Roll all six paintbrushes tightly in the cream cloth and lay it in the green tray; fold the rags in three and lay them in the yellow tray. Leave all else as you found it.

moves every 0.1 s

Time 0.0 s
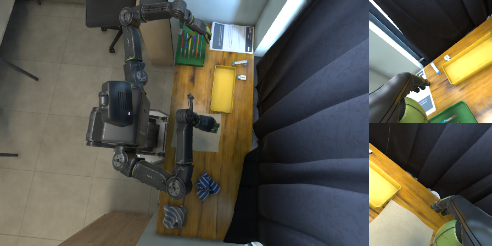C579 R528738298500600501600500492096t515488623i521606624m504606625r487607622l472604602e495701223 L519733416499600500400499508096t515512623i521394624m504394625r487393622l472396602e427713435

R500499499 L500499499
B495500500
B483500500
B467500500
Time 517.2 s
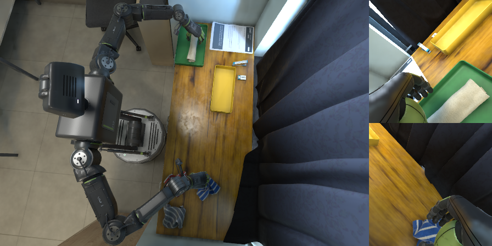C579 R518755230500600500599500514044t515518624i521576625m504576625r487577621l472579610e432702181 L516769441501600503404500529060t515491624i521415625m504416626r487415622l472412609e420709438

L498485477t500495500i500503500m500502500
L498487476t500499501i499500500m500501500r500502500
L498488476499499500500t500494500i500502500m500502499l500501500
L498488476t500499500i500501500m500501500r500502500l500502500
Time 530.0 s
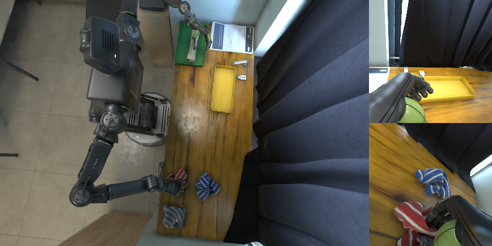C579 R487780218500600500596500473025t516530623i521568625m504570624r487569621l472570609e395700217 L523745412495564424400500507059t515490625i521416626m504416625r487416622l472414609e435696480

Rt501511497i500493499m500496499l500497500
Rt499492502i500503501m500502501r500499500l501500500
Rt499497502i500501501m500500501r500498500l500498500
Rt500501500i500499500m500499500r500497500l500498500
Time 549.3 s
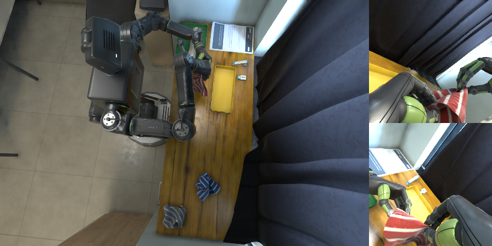C579 R523727365500600500596500527000t515544623i521555626m504555624r487550622l472552609e500689281 L523746379459496409409500541006t516464624i521443625m504443625r487443622l472441610e451749462

L499498500500500500500t500491498i500504499m500502499r500505500l501504500
Lt501484494i500508497m500504498l501504500
L499499499t502481492i500510496m500505497e499503498
Lt502485494m500505498r500502500l500502500e499506496
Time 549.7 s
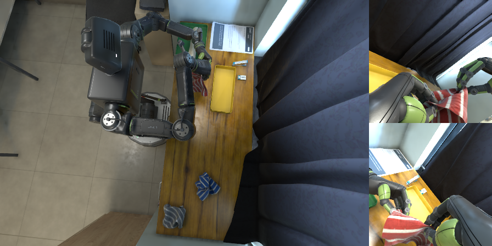C579 R523727365500600500596500527000t515544623i521555626m504555624r487550622l472552609e500689281 L523746379459496409409500541000t516456622i522445625m504446624r487447622l473445610e451749461

hold
hold
Li498510496
Ll500501500
hold
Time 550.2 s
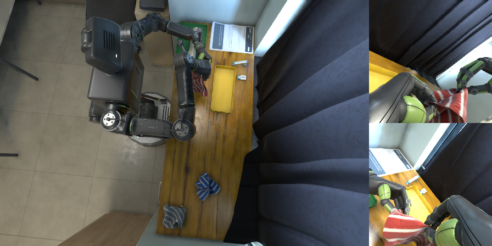C579 R523727365500600500596500527000t515544623i521555626m504555624r487550622l472552609e500689281 L523746379459496409409500541000t516456622i521444625m504447624r487449622l473446610e450750461

hold
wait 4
R499496499 L499494499502500499500
R499492498502500500500 L499489500505500498500
R499487497503499501500 L499483500508499496500
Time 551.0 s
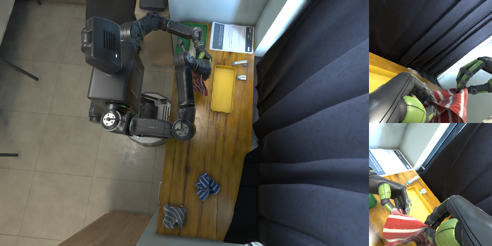C579 R523726365499600501596500527000t515544623i521555626m504555624r487550622l472552609e500689281 L523744379459499409409500541000t516456622i520444625m504447624r487449622l473447610e451748462

R499484496504500501500 L499478500510499495500
R499479495505500501500 L500472499513499494500
R498476495506500501500 L500468499515499494500
R499476495507500502500 L500467500516499493500
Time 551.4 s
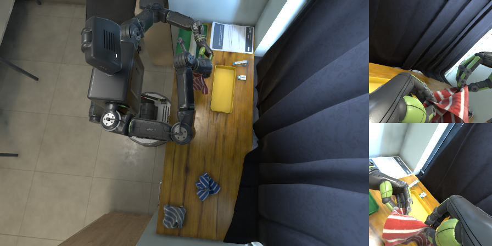C579 R523719364498600507596500528000t515544623i521555626m504555624r487550622l472552609e499687277 L523736380461516409408500539000t516455622i520444625m504447624r487449622l473447610e454736468

R499477495507500502500 L500468500516499493500
R499478496507500502500 L500468499516499493500
R499479496506500501500i499488495 L499471499515498493500
R499483496505500501500t502511495i499491496m500497499r500502500l500501500 L499477500511498495500
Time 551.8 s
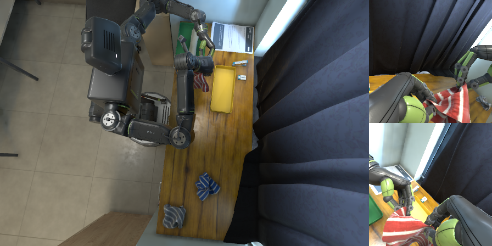C579 R523708362495598518596500528000t515544623i521555626m504555624r487550622l472552609e498685273 L524723380466544417407500538000t516455622i520444625m504447624r487449622l473447610e458724472

R499486496504500501500t501499499i500500498m500502500r500507500l500505500 L499483500507499497500
R499488497503500501500t501490502i500505500m500506501r500511500l500509500 L500487499505499498500
R499489497503500501500t501488502i500506500m500506501r500508500l500507500 L500488499505499498500i500511496
R499490496503500501500t500485502i500510501m500508501r500509500l500509500 L499489499505499498500
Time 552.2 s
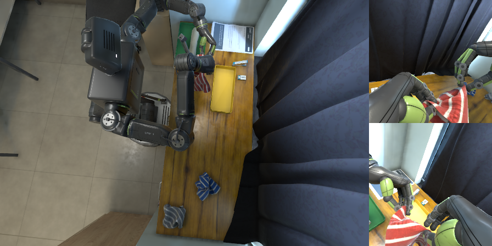C579 R522703361493597523596500528009t515536624i521559625m504560625r487560621l472560609e497685271 L524717380469552421407500536000t516455622i521444625m504447624r487449622l473447610e461720472

R499491496503500501500t500493500i500506500m500504500r500505500l500507500 L499490499504499498500
R498493495503500500500t500493500i500507500m500507500r500508500l501508500 L499490499504499498500t501487495m500504499r500501500
R498494494503500500500t500497500i500503500m500504500r500505500l500506500 L499490499505499498500
R498494491503500501500t500493500i500506500m500507500r500507500l500508500 L499489498505499498500
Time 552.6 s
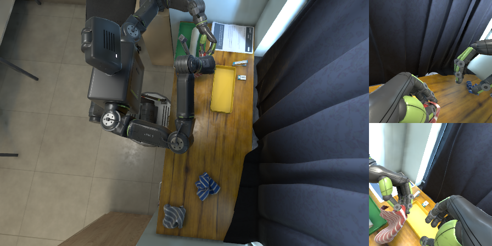C579 R522700360493596527596499528025t515527624i521567625m504567625r487567621l473568609e496685269 L525714381472558423406500535000t516455622i521443625m504447624r487449622l473447610e463718471

R498495488504500502500t500496500m500504500l500505500 L499488498506499498500t501487494i499512496l500501500
R498497479509501503500t500495500i500505500m500505500r500505500l500505500 L499485498510499497500m501504498r500501500
R498498470514501503500t500496500i500504500m500504500r500504500l500504500 L499482497514498496500
R497499464516501504500t500496500 L499480496515497495500t501486494
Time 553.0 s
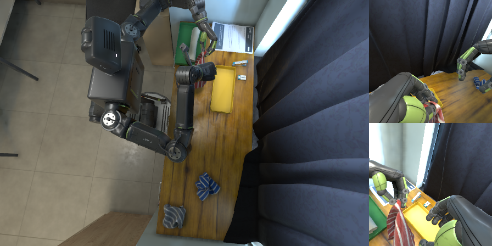C579 R522699352489591539596500527037t515521624i521573625m504573626r487574622l473576610e493691258 L525708381476570433406499533000t516455622i521444625m504447624r487450622l473448610e469715469

R496502463515501504500t500496500i500504500m500503500r500503500l500504500 L499480497515497495500
R496506465515502504500 L498479498515497495500i499512495
R497511468516502504500 L499480498515497495500
R497519473515502504500 L499482497516497495500
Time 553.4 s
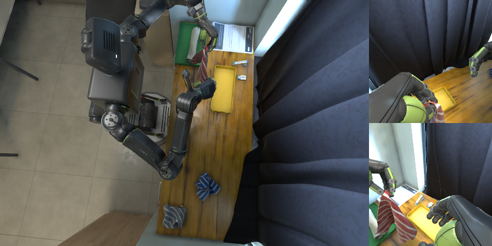C579 R521701338486579560597499524044t515517624i521577625m504576626r487577621l473579610e483704241 L525701380485585449404500528000t516455622i522444626m504447624r487451622l473448610e479707464

R498526479514502503500 L499485496516497496500
R498531486513503502500 L498487497516497496500
R498533490512503502500 L499489497515497496500
R498534493511503502500 L499489497514497496500
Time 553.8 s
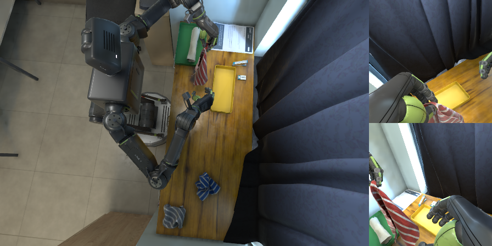C579 R520714332486565574598498520044t515517624i521577625m504576626r487577621l473580610e470718231 L526696380492595470403499524000t516455622i522444626m504447624r487451622l473448610e487698456

R498534494511503502500 L499490497514498497500e511478486
R498535494511503502500 L498490497515498497500e508474487
R498535493511503502500 L498490497514497497500e505471487
R498535493512503502500 L499490497514497497500e502470488
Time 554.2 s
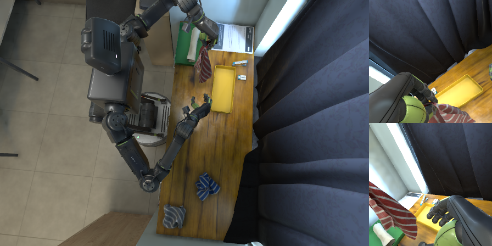C579 R520728329487552585599499516044t515517624i521577625m504576626r487577621l473580610e458728226 L526692379497600491402499520000t516454622i522444626m504447624r487451622l473448610e491687450

R499534493511503502500 L499490498514497497500l500501500e500469488
R499530495510503502500 L499492498512498497500e498473490
R499524496508503502500 L499493498510499497500e497477492
R499518497506502501500 L499495499508499498500e498483493
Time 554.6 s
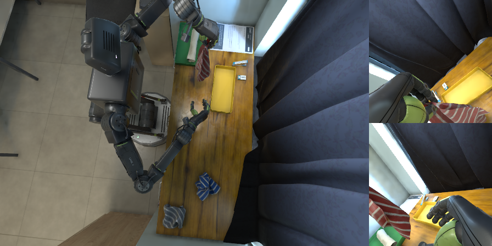C579 R520741327490538592599499511044t515517624i521577625m504576626r487577621l473580610e449734225 L526689379501600509401500517000t516454622i522444626m504447624r487451622l473449610e490676446

R499512498504501500500 L499495500505499499500e498487495
R499507499 L499497500502499499500
R499502500
hold
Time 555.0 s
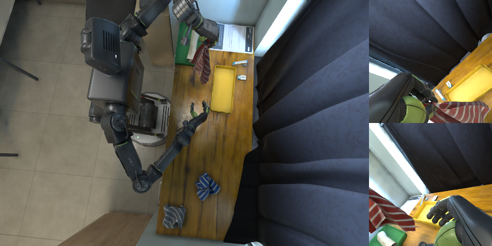C579 R520745326491535593599499510044t515517624i521577625m504576626r487577621l473580610e447736225 L526688379502599514401500516000t517454622i522444626m504447624r487451622l473449610e489672445

hold
hold
hold
hold
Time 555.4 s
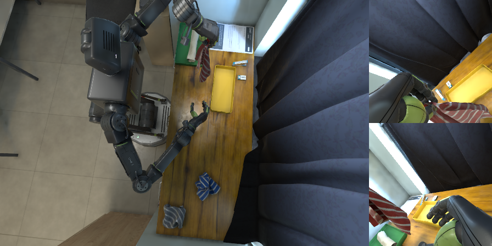C579 R520745326491535593599499510044t515517624i521577625m504576626r487577621l473580610e447736225 L526688379502599514401500516000t517454622i522444626m504447624r487451622l473449610e489672445

hold
R499499501
R499498502 L499500502
R499498503
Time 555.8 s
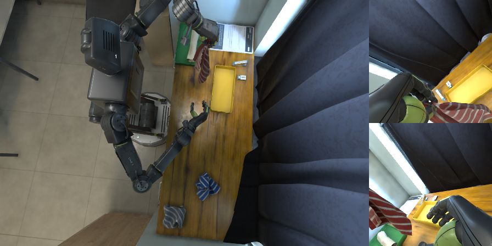C579 R520745326491535593599499510044t515517624i521577625m504576626r487577621l473580610e448736225 L526688379502599514401500516000t517454622i522444626m504447624r487451622l473449610e489672445

R499499502
hold
hold
hold
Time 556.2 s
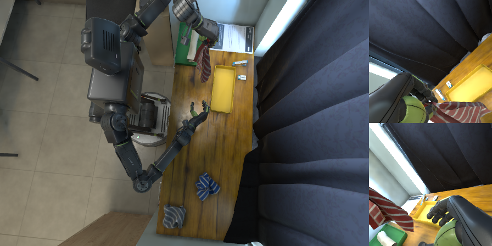C579 R520745327491535593599499510044t515517624i521577625m504576626r487577621l473580610e448736225 L526688379502599514401500516000t517454622i522444626m504447624r487451622l473449610e489672445

hold
hold
hold
hold
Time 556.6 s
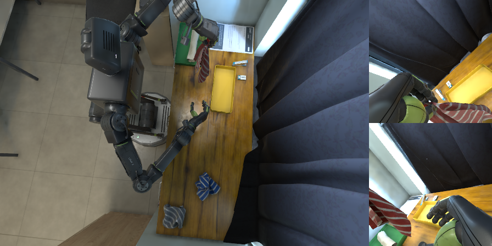C579 R520745327491535593599499510044t515517624i521577625m504576626r487577621l473580610e448736225 L526688379502599514401500516000t517454622i522444626m504447624r487451622l473449610e489672445

hold
hold
hold
hold
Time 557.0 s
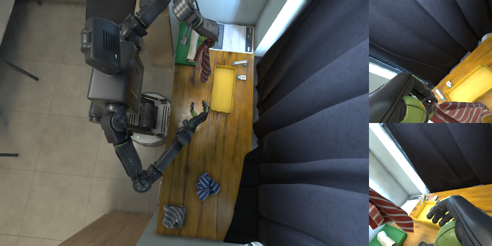C579 R520745327491535593599499510044t515517624i521577625m504576626r487577621l473580610e448736225 L526688379502599514401500516000t517454622i522444626m504447624r487451622l473449610e489672445

hold
hold
hold
hold
